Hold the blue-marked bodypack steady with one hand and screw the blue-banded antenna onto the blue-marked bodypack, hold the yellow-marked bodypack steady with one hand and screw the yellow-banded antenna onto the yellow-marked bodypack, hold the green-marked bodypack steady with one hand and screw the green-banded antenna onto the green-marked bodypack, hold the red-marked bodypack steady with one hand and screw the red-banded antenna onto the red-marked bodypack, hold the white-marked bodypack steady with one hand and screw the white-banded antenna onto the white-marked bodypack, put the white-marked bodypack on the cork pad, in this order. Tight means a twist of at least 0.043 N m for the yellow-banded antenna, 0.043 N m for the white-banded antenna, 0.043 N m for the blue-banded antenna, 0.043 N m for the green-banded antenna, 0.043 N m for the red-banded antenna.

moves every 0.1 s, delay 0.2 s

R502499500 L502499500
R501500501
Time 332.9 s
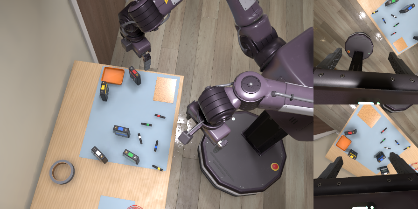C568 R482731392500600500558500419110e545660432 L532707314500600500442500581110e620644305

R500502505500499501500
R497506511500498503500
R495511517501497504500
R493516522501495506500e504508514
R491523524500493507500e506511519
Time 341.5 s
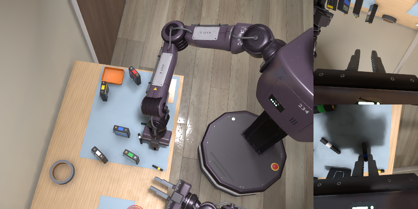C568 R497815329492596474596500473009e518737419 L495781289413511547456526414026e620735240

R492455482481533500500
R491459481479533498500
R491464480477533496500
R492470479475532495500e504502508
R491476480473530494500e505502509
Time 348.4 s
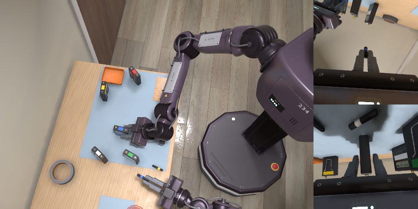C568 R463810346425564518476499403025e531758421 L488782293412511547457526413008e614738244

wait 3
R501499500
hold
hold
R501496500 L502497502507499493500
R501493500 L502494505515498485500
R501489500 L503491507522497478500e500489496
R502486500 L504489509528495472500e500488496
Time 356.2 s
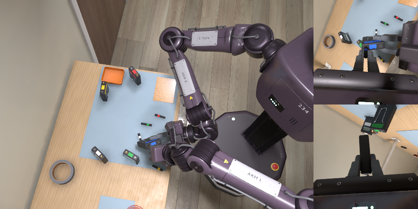C568 R494778326406532488527546416021e516738412 L495760317456584533590542513008e594692261

L502500500474548519500
L502500501474548519500
L502500501475548519500
L502500500475548519500
L502500500474548519500e500483518
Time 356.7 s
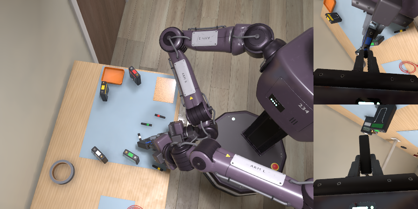C568 R494778326406532488527547416021e516738412 L495760317456584533538550423008e595681266

L502500500474548519500
L502500501475548519500e498493511
L502500501475547519500e498501502
L502501500475547519500e497503501
L502500499475548518500e497503500
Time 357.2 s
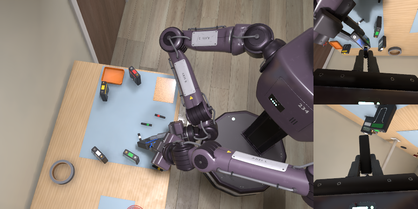C568 R494778326406532488527547416021e516738412 L495760317456584533445504417008e596673273

L502500500474548518514e497503501
L502500500474548519512e498503501
L502500500477544517500e498501502
L502500500485527511500
L501499500496506503500
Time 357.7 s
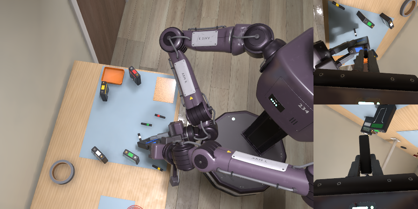C568 R494778326406532488527547416021e516738412 L495760317456584533412453502008e596673273

L501499500510482493500
L501498500520463486500
L502499499524455483500
L502499499524454482500
L501499500524454482500
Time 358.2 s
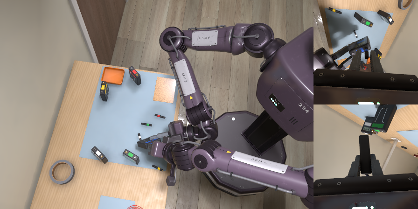C568 R494778326406532488526547416021e516738412 L495761317456584533411455496020e595675271

L501499500524454482500
L502499500524454482500
L502499500524454483500
L502499500524455483500
L502499500524455482500
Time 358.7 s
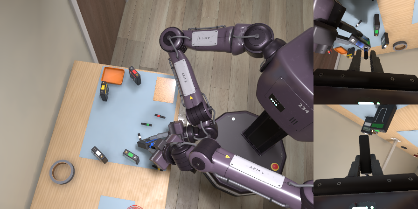C568 R494778326406532488526547416021e516738412 L495761317456584533446505416020e594685264

L501499500524454482500
L501499500524454482500
L502499500524454482500e497514499
L502499500523455482500
L502499500523455483500
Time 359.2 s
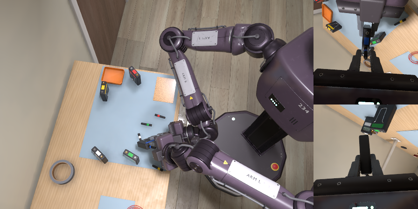C568 R494778326406532488526547416021e516738412 L495761317456584533535550421020e593697260

L502500501524454483500e497517500
L502499500524454482500
L501499500524454482500
L501499500524454482500
L502499500524455482500
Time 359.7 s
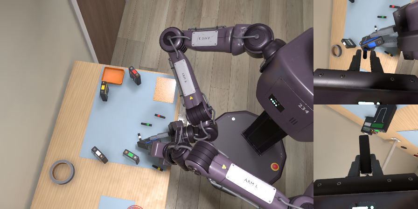C568 R494778326406532488526547416021e516738412 L495761317456584532589545505020e592705259

L502499500524454483500
L502500500524454483500
L502499500524455482500e497512505
L502499500524455482493
L502499501524454482500
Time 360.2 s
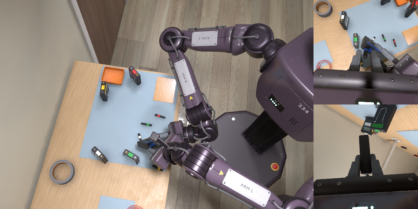C568 R494778326406532488526547416021e516738412 L495761317456584532553496584020e590715261

L502499500523457484500
L502499499514473490500
L502500499505491497495
hold
L502499500500500500497
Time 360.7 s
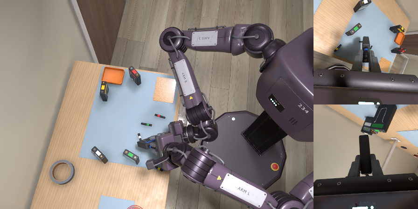C568 R494778326406532488526547416021e516738413 L495761317456584533477454586013e589721263

hold
hold
L501499500489521508500e501481496
L502499500478541516500
L502499499475547519500
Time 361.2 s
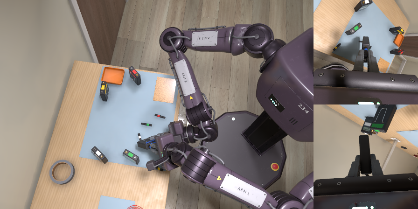C568 R494778326406532488527547416021e516738412 L495761317456584533475454585008e589722263

L502499500475547518500
L502499500475547518500
L502499500475548519500e502481498
L502499500475547519500
L502499500475547519500
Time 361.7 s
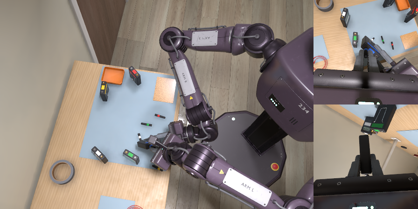C568 R494778326406532488526546415021e516738412 L495761317456584533560500580008e591711260

L502499501475547518500
L502499501475547518500
L502499501475547519500
L502500501475548519500
L503500500474548519500
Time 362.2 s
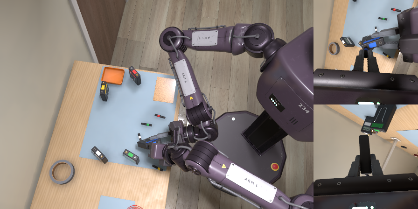C568 R494778326406532488526546415021e516737412 L495761317456584533587548493008e592701259

L503500501475547519500
L502500501475547518500
L502500501475547518500
L503500501475547519500
L503500500475547519500e502480511
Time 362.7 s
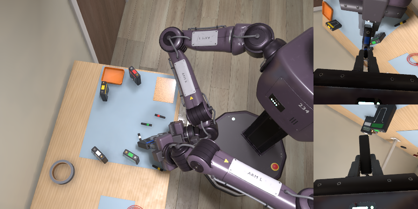C568 R494778326406532488527547416021e516737412 L495760317456584533521545413008e594691261

L503500500475547518500
L503500500475548518500
L502500500475547518500
L502500500475547519500
L502500500475547519500
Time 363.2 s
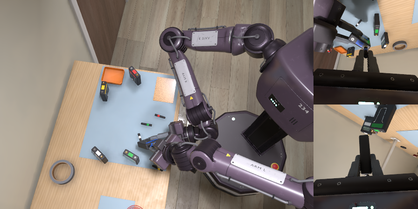C568 R494778326406532488527547416021e516738412 L495760317456584533432493427008e595680267

L502500499474547518500
L502500499474547518500e498493511
L502500500475547519512
L502500499475547519500
L502499499476544517500
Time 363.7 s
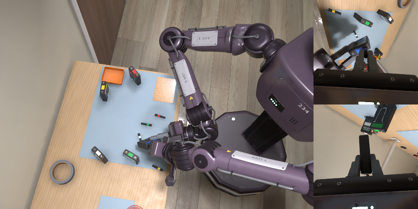C568 R494778326406532488527547416021e516738412 L495761317456584533416449519008e596672274

L502499500485527510500
L502499500497505502500
L501498500510481493500
L501499500520462486500
L501499499524454483500
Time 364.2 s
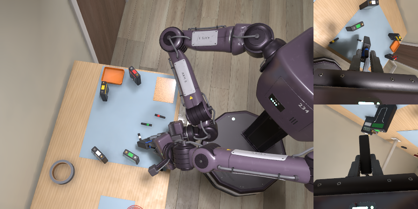C568 R494777326406532488526546415021e516738412 L495761317456584533457449574020e596668280

L502499499525453482500
L502499500525453481500
L502499500524453481500
L501499500524453482500
L502499500524453483500
